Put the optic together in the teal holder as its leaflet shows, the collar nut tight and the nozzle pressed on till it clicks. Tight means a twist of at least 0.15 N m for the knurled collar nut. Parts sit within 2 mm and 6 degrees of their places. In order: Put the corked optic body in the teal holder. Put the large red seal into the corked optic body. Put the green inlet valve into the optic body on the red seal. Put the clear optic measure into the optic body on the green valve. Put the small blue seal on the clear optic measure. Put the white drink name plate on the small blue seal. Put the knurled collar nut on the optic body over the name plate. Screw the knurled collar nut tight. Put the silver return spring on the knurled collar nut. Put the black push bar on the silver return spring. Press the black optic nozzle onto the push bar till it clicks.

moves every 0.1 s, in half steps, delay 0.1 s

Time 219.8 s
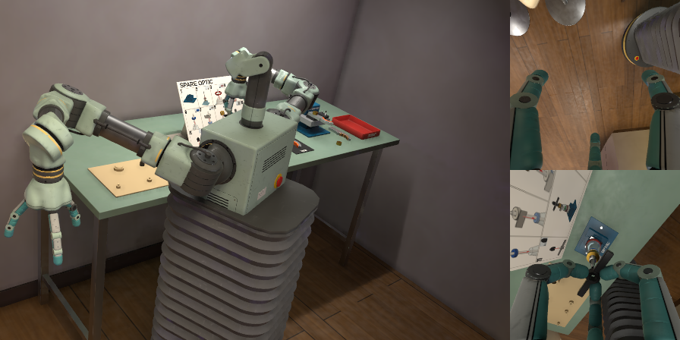C527 R516704765500600500564500423017t500481633i513508631m487508632e580661739 L419686498500600500548500588142t500582647i571459647m429459647e408637565

hold
hold
R500496496
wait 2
R498504496504500502500
R498512496506502504500
R499520494508502505500
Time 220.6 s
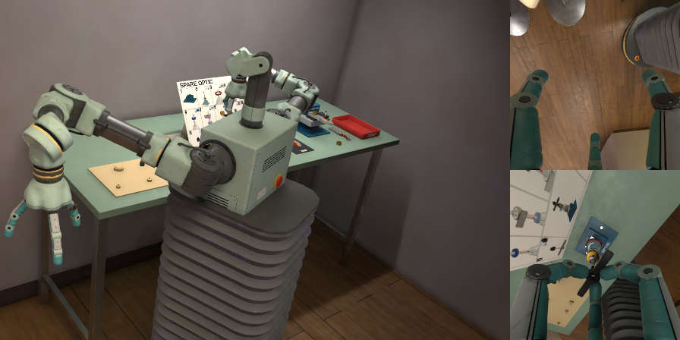C527 R516704764499600501564501423017t500481632i513508631m487508632e581662739 L419686498500600500548500588142t500582647i571459647m429459647e408637565

R500522494508502505500
R500522496
R500522496504500502500
R500522498
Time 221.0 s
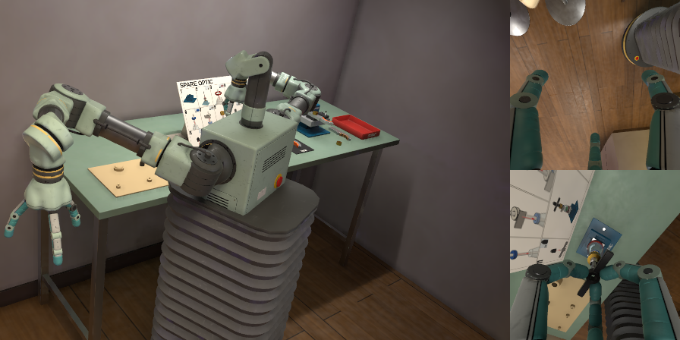C527 R516708764497600504563505422017t500481632i513508631m487508632e583663739 L419686498500600500548500588142t500582647i571459647m429459647e408637565

R500524498
R502522498
R502522498
R502514498
